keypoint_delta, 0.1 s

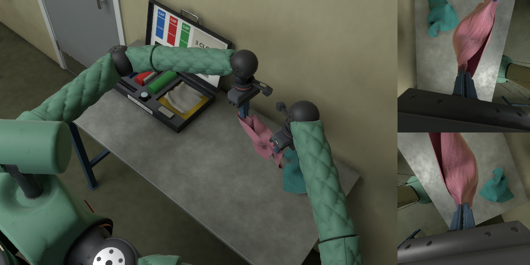R 296 991 704, -10 98 15, 82 0 57, 4. L 191 980 842, 13 98 -12, -72 0 -69, 2. Base. Camera 1317, 3 79 61, 100 -3 0

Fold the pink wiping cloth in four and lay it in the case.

R490480539496499491500499501 L481484530494501498501501504 B500500500
